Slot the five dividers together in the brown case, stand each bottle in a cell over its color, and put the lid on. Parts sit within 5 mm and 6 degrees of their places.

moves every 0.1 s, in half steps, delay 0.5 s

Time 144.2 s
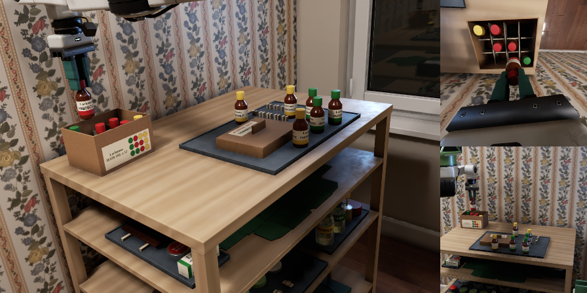C522 R408556496500600500451500413023e462499434

hold
R502516500
R504534501
R502546500
R500546502
R500542502
R500540502
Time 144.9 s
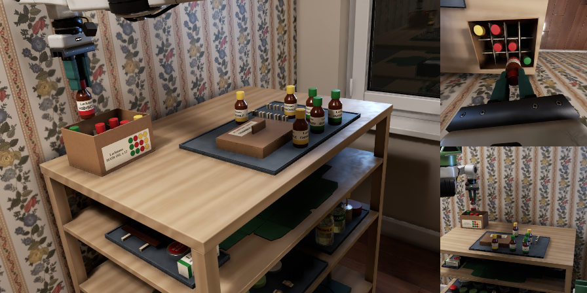C522 R408556496500600500451500413023e462499434

R500546500
R500558500
R500556500
R500546498
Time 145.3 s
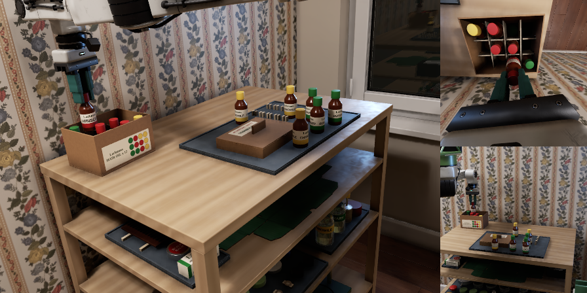C522 R408565497500600500451500413023e462504434

R500532500
R500524500
R500512500
hold
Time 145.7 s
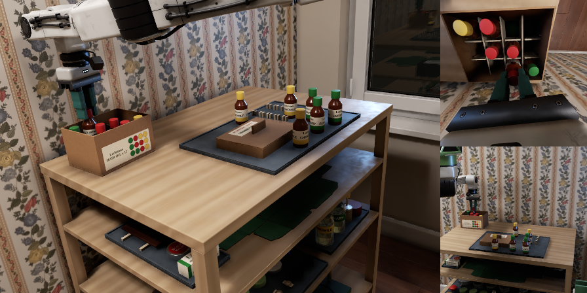C522 R408576497500600500451500413023e463510436

hold
R502498500500500500510
R502498500500500500507
hold
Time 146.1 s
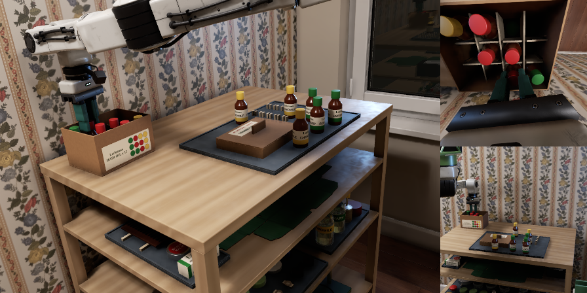C522 R408583497500600500451500413023e465514437

R500498500
hold
hold
hold
hold
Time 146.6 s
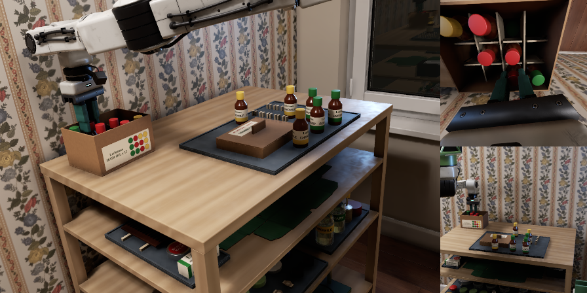C522 R408583497500600500451500413023e465514437

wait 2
R500472500
R504444501e491466486
R519416506500504500500
R540412514500508500512
R574438529500516500500
R602476539500524500500
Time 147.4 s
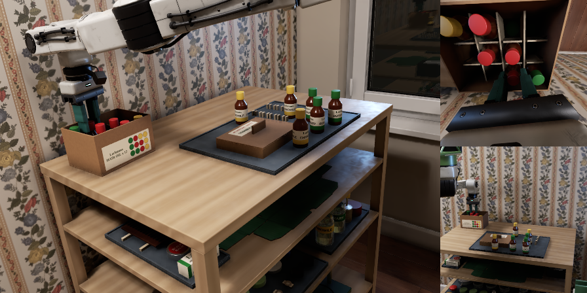C522 R408583497500600500451500413030e465514437

R617498546500528500500e499510485
R619500546500528498500e500506498
R621502547500528498500e502506511
R621502547500528498500e504510521
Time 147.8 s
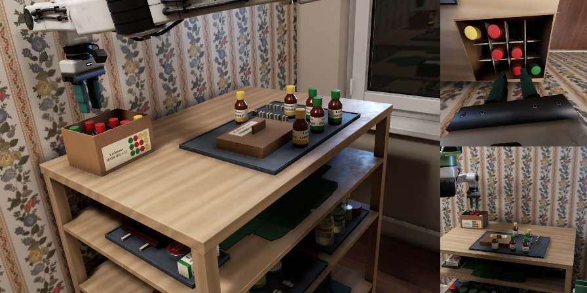C522 R412568498500600500449500414030e462506433

R621500547500526498500e506510532
R619500546500526500500e507506536
R619500546500528500500e509504545
R619500546500528498500e512504551
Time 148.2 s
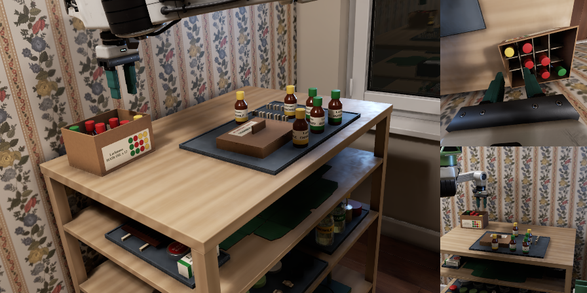C522 R435565507499600500434500425042e462507429

R617498546500526498500e516504560
R617498546500526500500e520504563
R617500546500528500500e525502570
R613500545500526500500e529504571
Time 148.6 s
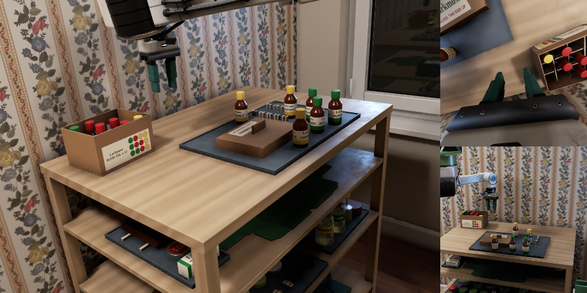C522 R460565517499600500421500439042e463508434

R593502537500524498500e527502560
R568506526500520498500
R544516517500512500500
R530524512
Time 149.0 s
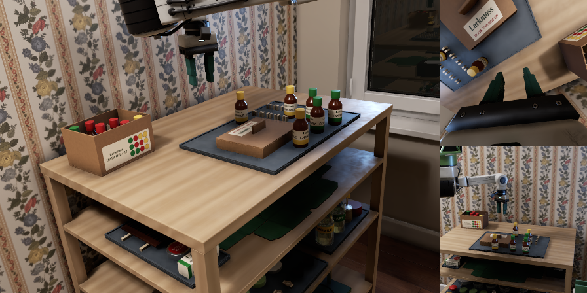C522 R485565526500600500410500456042e466509446

R517530505
R510530502
R504520501
hold
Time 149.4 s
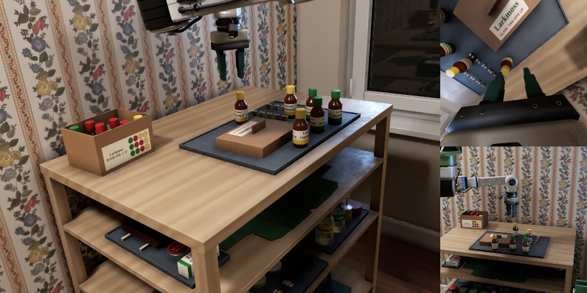C522 R504566534500600500404500472042e471509458

hold
hold
hold
R500512500
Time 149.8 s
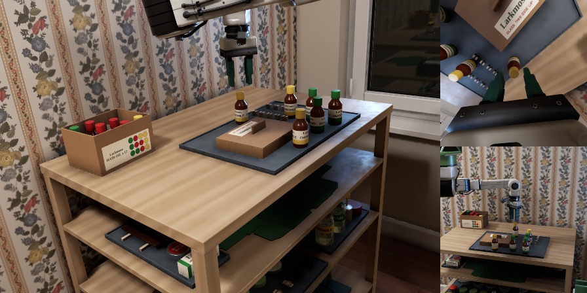C522 R509572536500600500403500474042e474513461

R500524502
R500532500
R500530500
R500528500
R500524500e502506500
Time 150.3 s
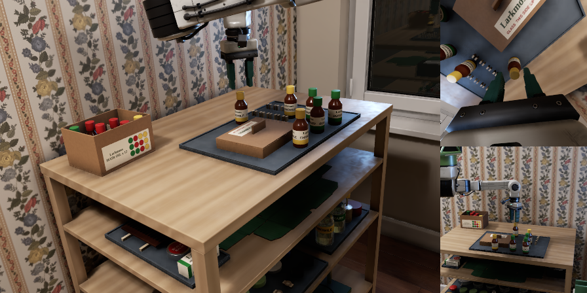C522 R509573536500600500403500474042e474514461

R500514500
hold
hold
R500500500498500500460
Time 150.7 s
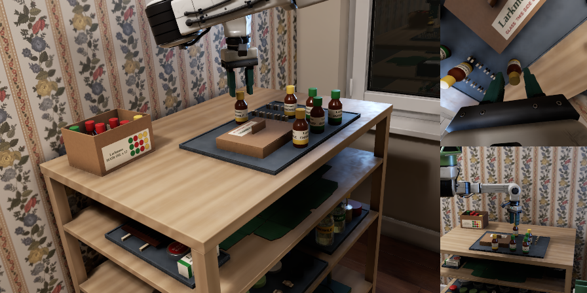C522 R509579536500600500403500474042e474517461

R500500500498500500460
R500500500500500500460
hold
R500500498500500500468
hold
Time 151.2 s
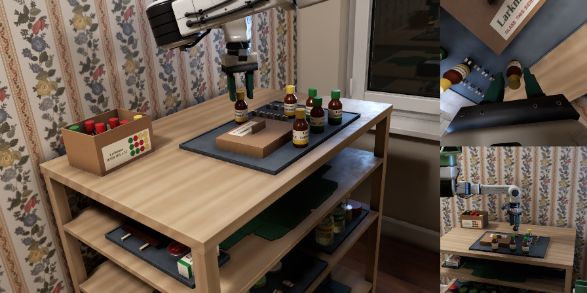C522 R509582536500600500403500474042e475518461

hold
hold
hold
hold
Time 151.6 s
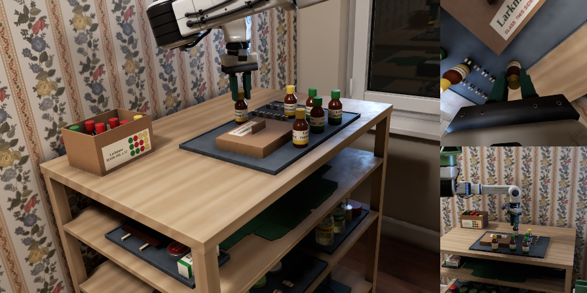C522 R508582536500600500403500474024e475518461

hold
R500472500
R500444500
R500414502
R500400500e491444504
R496390497e488438498
R485394495e489442494
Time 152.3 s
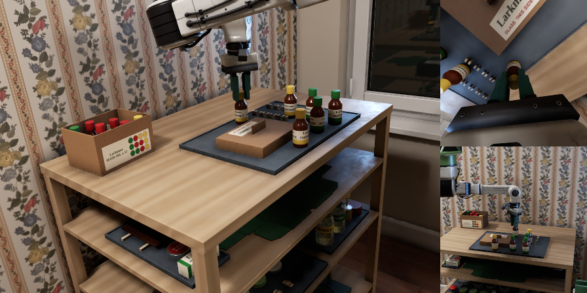C522 R508582536500600500403500474023e475518461

R455416489500502500500e484456478
R427442479500504500500e477468461
R405470473500504500500e474480448
R400488472500504500500e476492446
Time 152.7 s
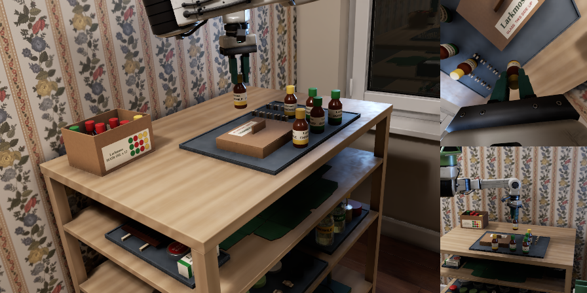C522 R508567536500600500403500474023e473510462

R396498471500506500500e480500449
R396500469e482500449
R396500469500504500500e484492456
R396500469500504500500
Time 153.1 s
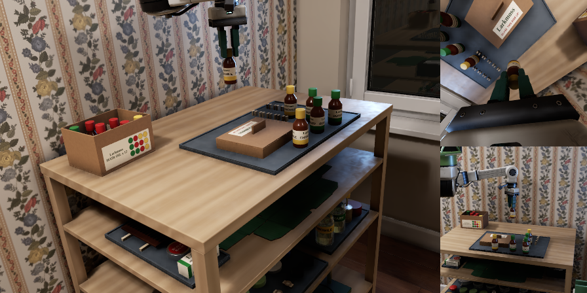C522 R500549534500600500403500475023e470500457

R396498471500506502500
R396496471
R396498471500504500500
R396500469502504500500e495490485
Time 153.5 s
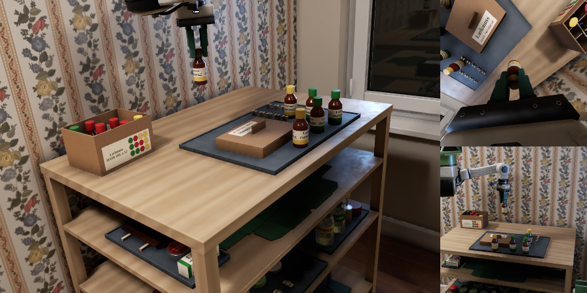C522 R478548528501600500402500479023e466499447

R396500469502506502500
R400498470
R413502475500504500500
R429506480500504500500
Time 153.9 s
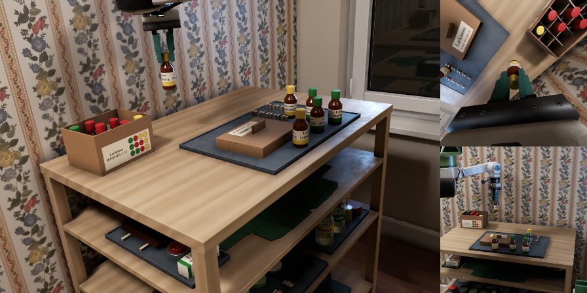C522 R456548521500600499402500482023e463498440

R450516486
R469524492
R484530497
R492530498
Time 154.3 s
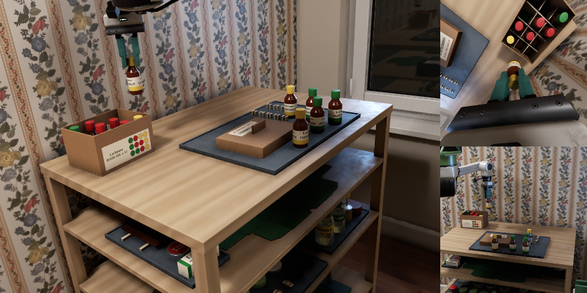C522 R435548515500600500401500485023e463497438

R496518499
hold
hold
R502498500
